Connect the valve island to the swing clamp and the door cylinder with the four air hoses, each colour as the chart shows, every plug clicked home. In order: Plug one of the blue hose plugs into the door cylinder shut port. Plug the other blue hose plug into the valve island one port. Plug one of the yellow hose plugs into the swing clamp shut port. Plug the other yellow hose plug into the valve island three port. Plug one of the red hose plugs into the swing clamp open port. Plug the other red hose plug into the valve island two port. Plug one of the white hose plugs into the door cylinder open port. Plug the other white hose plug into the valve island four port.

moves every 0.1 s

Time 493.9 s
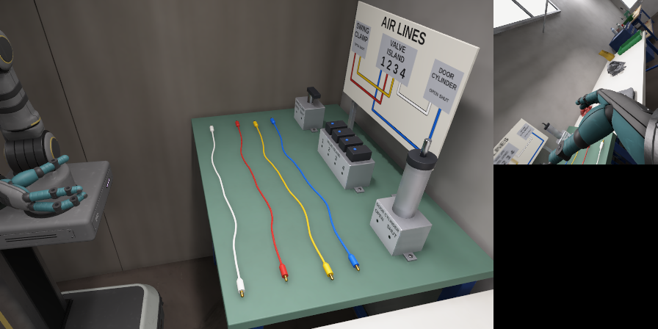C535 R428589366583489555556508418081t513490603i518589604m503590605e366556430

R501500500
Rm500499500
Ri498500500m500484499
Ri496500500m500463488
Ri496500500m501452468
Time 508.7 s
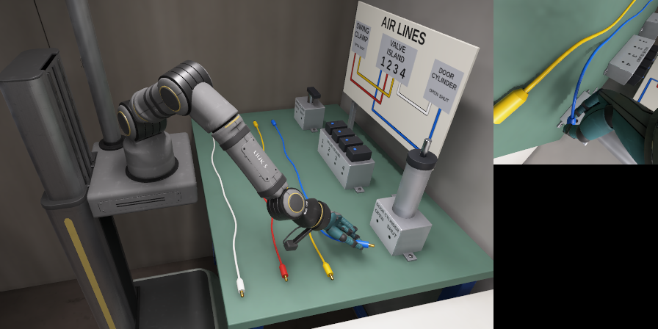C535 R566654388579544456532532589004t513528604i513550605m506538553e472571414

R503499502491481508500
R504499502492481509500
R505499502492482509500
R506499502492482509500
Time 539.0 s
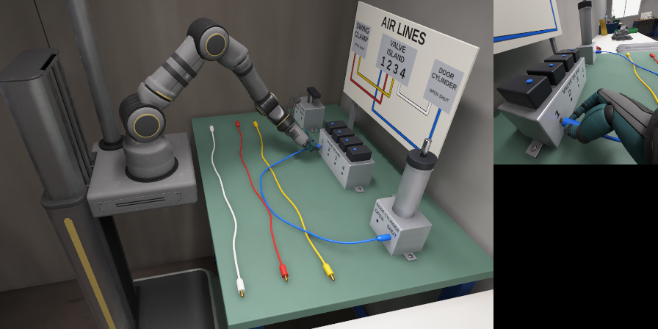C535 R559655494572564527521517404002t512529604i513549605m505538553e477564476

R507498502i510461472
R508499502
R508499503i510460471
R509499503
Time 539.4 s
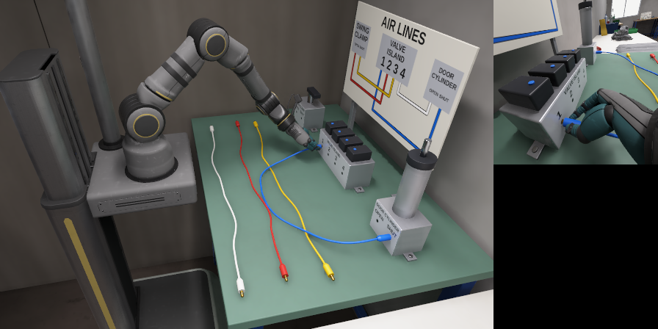C535 R560655494572564527521517404001t511530603i513550606m505538553e478564476

R509499503
R509499503
R509500504
Rt509536477
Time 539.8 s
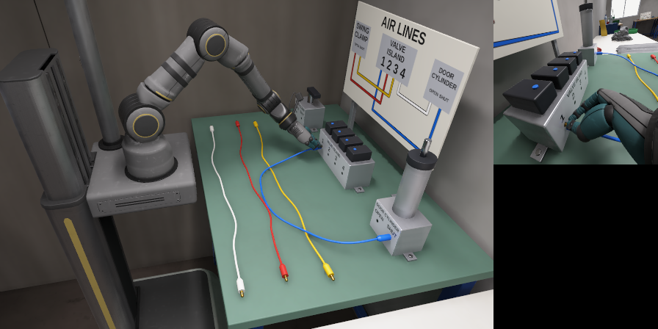C535 R561654494572564526521517404000t513535602i514547605m505538553e478564476

R506504505t506531480i509463472
hold
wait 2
R502501500500500500500
hold
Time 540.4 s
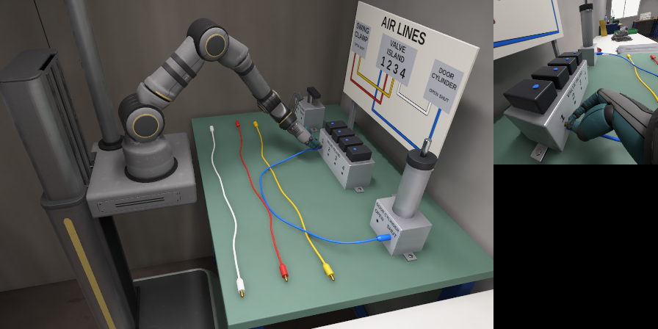C535 R561654494572564526520516403000t513536602i514547605m505538553e478564476

hold
hold
R501500500
hold
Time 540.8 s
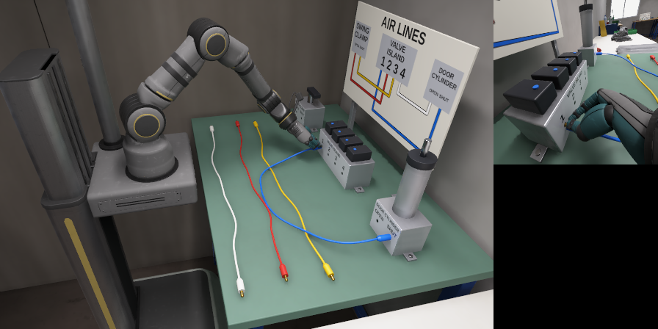C535 R561653494572564526520516403000t514537601i514544604m505538553e477564476

Rt505528481i508467474
Rt505527481i508466474
R500503500t505526480
Rt505522483i508470478
Rt502506494i503487492m500498503
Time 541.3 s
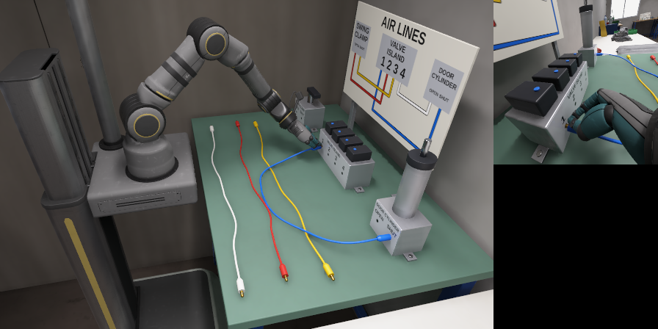C535 R561653494572564526520516403000t512540599i515543604m505538553e477563476

Rt501486502i500510502m500500505
Rt500478504i499519504m500499506
Rt500480503i499519504
Rt499488502i499514502m500500502
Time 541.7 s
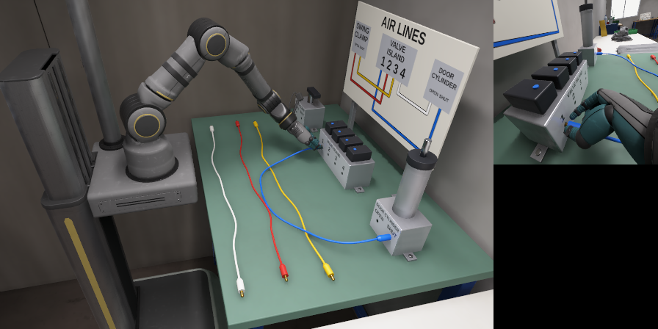C535 R561654494572564526520516403012t512522602i513557607m505536559e477564476

Rt500496501i499505500m500500502
Rt500500501m500500502
Rm500500502
Rt501502501m500500502
R500501500
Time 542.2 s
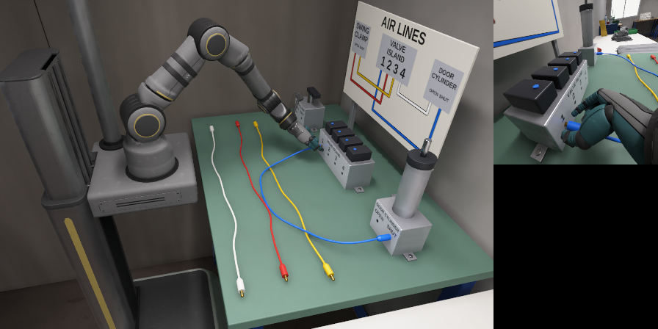C535 R561654494572564526520516403018t512519603i513562607m505536561e477564476

R501503502
R500505502501499500500
R498504501
R495502498
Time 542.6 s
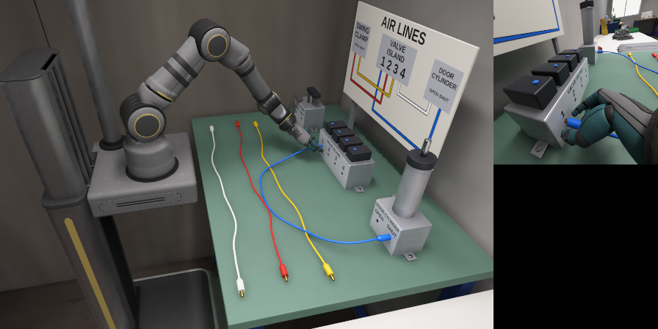C535 R560655495572564527521517404017t513520604i513562607m505536562e478564476

R494501497
R494500497t500501500
R495500497
R496500497
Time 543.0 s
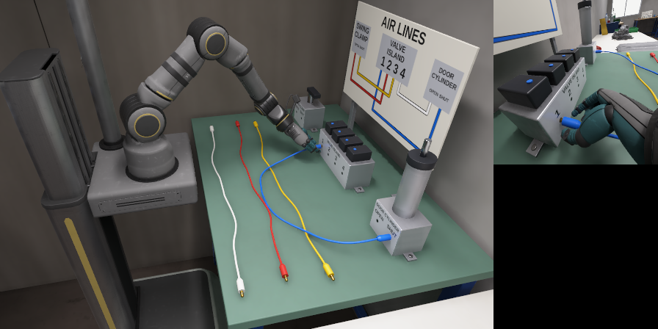C535 R558655494572564527521517404016t513521604i513562607m505536562e477563476

hold
R499500499t500500501
hold
Rt500503500i501490500
Rt500504500
